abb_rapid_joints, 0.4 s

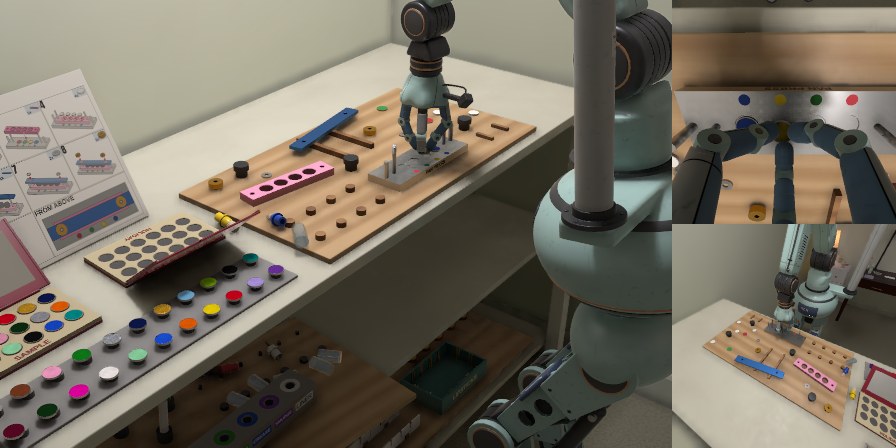R joints 5 25 128 2 19 -66, 359 -32 50, 0 0 -100, 50 86 0, 11, tips 0 -14 145, 11 7 144, -11 7 144. Torso joints 277. Base. Camera -527 1275 779, 56 -66 -50, -77 -64 -1
MoveAbsJ [4.8,25.4,127.8,1.7,18.9,-66.1], vmax, fine, tool0;
g_MoveTo 10.5;
Set_thumb [0.0,-14.0,145.0];
Set_index [10.9,6.6,143.9];
Set_middle [-11.2,6.7,144.3];
Set_torso [277.4];
Set_base [0.0,0.0,0.0];

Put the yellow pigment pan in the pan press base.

MoveAbsJ [4.8,26.5,127.8,1.8,17.8,-66.2], vmax, fine, tool0;
g_MoveTo 0.0;
Set_thumb [0.0,-3.0,139.0];
Set_index [-3.8,-2.0,134.4];
Set_middle [3.4,-1.9,134.9];
